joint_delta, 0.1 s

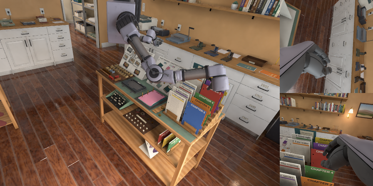R joints 36 41 70 91 -87 -29, 575 -405 367, -8 57 -82, 83 50 27, 14, tips 15 33 125, 22 62 125, 5 61 125, -11 40 66, -27 38 60. L joints -28 47 129 -11 -79 -154, 404 513 356, 94 30 -19, 34 -58 74, 13, tips 15 -33 125, 22 -61 125, 5 -61 125, -11 -40 66, -27 -38 59. Torso joints 628. Base. Camera 70 -1235 867, 7 82 -56, 100 -3 8

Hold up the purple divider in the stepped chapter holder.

R562420446419519494500t500500499i500500500r500500500l500500500 L499503500502501502500t500500500i500500500m500500500r500500500l500500500 B500500500
